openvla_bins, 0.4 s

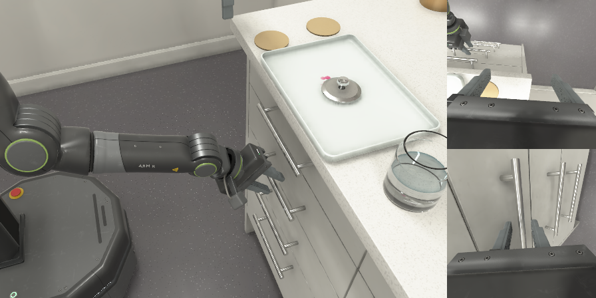R 105 73 897, 70 30 65, -65 65 40, 34. L -11 -304 826, 3 67 74, -31 -70 64, 110. Camera 761, -3 -67 -74

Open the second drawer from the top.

134 131 134 128 128 128 79 128 128 128 128 128 128 255
